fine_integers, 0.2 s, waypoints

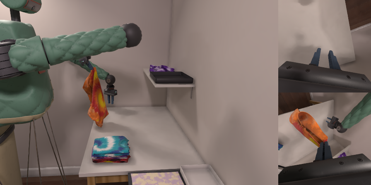R 375 402 1245, 46 41 -79, -1 89 46, 2. L 520 638 894, 0 0 -100, -76 64 0, 26. Base. Camera 442 -1068 1472, 19 94 -27, 98 -19 2
37470,40162,124492,1443,25965,6287,248,52015,63825,89432,-13252,28483,56,2637,0,0,0

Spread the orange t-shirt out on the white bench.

37120,40214,124515,703,25880,6082,0,52021,63807,89432,-13250,28485,50,2637,3,12,4
